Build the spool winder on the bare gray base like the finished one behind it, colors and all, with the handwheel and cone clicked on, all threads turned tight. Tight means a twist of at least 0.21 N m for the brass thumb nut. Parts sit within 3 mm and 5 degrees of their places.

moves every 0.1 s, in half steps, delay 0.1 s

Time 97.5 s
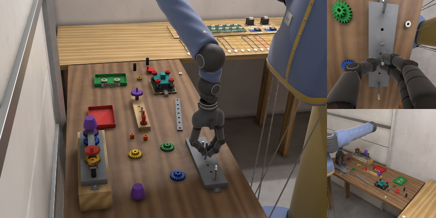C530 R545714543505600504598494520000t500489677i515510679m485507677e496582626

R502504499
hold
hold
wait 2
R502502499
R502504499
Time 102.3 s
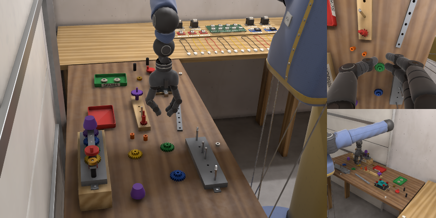C530 R503701591502600501598498521018t500479677i515520678m485519678e495567686

R433502580499500503500e519502581
R441504567e517500563
R454508554
R471514536
R486520519
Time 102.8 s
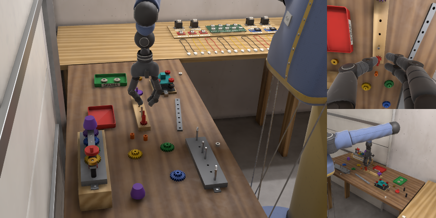C530 R485703611501600500598499521018t500479677i515520678m485519678e500567706

R496518505
R502508499
hold
hold
hold
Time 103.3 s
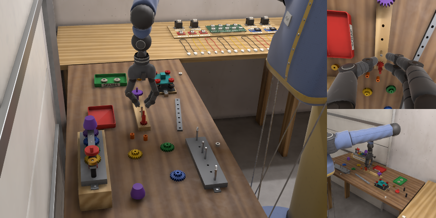C530 R483707614501600501598499521018t500479677i515520678m485519678e500570708

hold
R499518498
R499536498
R500542500
R500534500e495522496
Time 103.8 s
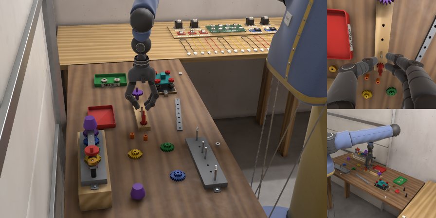C530 R483710614501600501598499521018t500479677i515520678m485519678e499573707

R503530498
R503524498499500503500
R502518499
R502512499
hold
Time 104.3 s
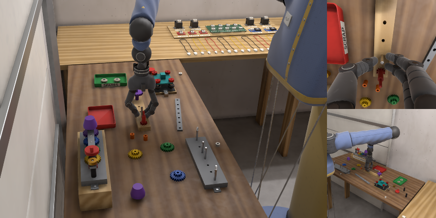C530 R483719614500600500598500521018t500479677i515520678m485519678e498578706

hold
hold
hold
R504498499t500505500i500496500m500497500
Rt500506500i500495500m500496500
R504498499m500496500
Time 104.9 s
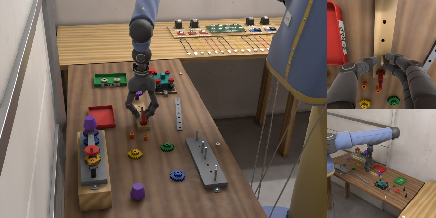C530 R483720614500600500598500521015t500481677i515519678m485518678e498578706

Rt500506500i500495500m500496500
Rt500506500i500495500m500496500
Rt500506500i500495500m500496500
Rt500505500i500495500m500496500
Rt500500499i500500499m500496501
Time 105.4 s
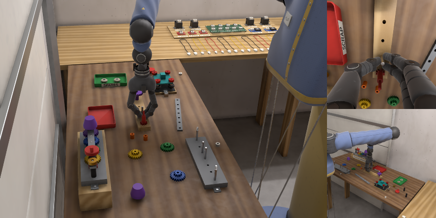C530 R483720614500600500598500521001t500489677i515512678m485513678e498578706

Ri500500499m500496500
Rt500503499i500498499m500500499
R502496499t500506498i500495499m500499498
R502484499t500509497i500493498m500498498
R503472498
